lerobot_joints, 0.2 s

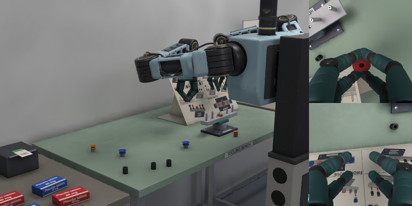R joints 115 52 -121 104 -78 76 137, 474 -238 152, 0 0 -100, 0 100 0, 27, tips 19 -21 131, 19 22 131, -19 22 131, -19 -21 131. L joints 78 23 -78 103 -99 100 145, 420 29 151, 0 0 -100, 40 92 0, 0, tips 20 4 130, 19 -1 130, -19 -3 130, -19 4 130. Torso joints 736. Base. Camera -884 1347 602, 73 -64 -25, -66 -76 0
{"right_j1.pos": 115.1, "right_j2.pos": 51.9, "right_j3.pos": -121.0, "right_j4.pos": 104.4, "right_j5.pos": -77.8, "right_j6.pos": 76.0, "right_j7.pos": 136.9, "right_grip.pos": 24, "right_thumb_x.pos": 18.6, "right_thumb_y.pos": -21.3, "right_thumb_z.pos": 131.2, "right_index_x.pos": 18.6, "right_index_y.pos": 21.5, "right_index_z.pos": 131.3, "right_middle_x.pos": -18.6, "right_middle_y.pos": 21.5, "right_middle_z.pos": 131.3, "right_ring_x.pos": -18.6, "right_ring_y.pos": -21.4, "right_ring_z.pos": 131.2, "left_j1.pos": 78.1, "left_j2.pos": 22.8, "left_j3.pos": -77.8, "left_j4.pos": 103.3, "left_j5.pos": -99.4, "left_j6.pos": 99.6, "left_j7.pos": 145.2, "left_grip.pos": 0, "left_thumb_x.pos": 20.2, "left_thumb_y.pos": 4.3, "left_thumb_z.pos": 129.6, "left_index_x.pos": 18.6, "left_index_y.pos": -1.2, "left_index_z.pos": 129.6, "left_middle_x.pos": -18.6, "left_middle_y.pos": -2.7, "left_middle_z.pos": 129.8, "left_ring_x.pos": -18.6, "left_ring_y.pos": 3.8, "left_ring_z.pos": 130.4, "t1.pos": 735.9, "forward.pos": 0.0, "left.pos": 0.0, "turn_left.pos": 0.0}

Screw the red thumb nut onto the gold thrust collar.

{"right_j1.pos": 114.6, "right_j2.pos": 51.1, "right_j3.pos": -121.0, "right_j4.pos": 103.3, "right_j5.pos": -77.5, "right_j6.pos": 75.9, "right_j7.pos": 136.5, "right_grip.pos": 24, "right_thumb_x.pos": 18.6, "right_thumb_y.pos": -21.3, "right_thumb_z.pos": 131.2, "right_index_x.pos": 18.6, "right_index_y.pos": 21.9, "right_index_z.pos": 131.3, "right_middle_x.pos": -18.6, "right_middle_y.pos": 21.9, "right_middle_z.pos": 131.3, "right_ring_x.pos": -18.6, "right_ring_y.pos": -21.1, "right_ring_z.pos": 131.3, "left_j1.pos": 78.0, "left_j2.pos": 22.7, "left_j3.pos": -77.9, "left_j4.pos": 102.4, "left_j5.pos": -99.4, "left_j6.pos": 99.4, "left_j7.pos": 144.5, "left_grip.pos": 0, "left_thumb_x.pos": 18.8, "left_thumb_y.pos": -3.7, "left_thumb_z.pos": 125.8, "left_index_x.pos": 18.6, "left_index_y.pos": 12.6, "left_index_z.pos": 122.0, "left_middle_x.pos": -18.6, "left_middle_y.pos": 11.0, "left_middle_z.pos": 122.6, "left_ring_x.pos": -18.6, "left_ring_y.pos": -11.5, "left_ring_z.pos": 122.2, "t1.pos": 735.9, "forward.pos": -40.6, "left.pos": -31.1, "turn_left.pos": 2.7}
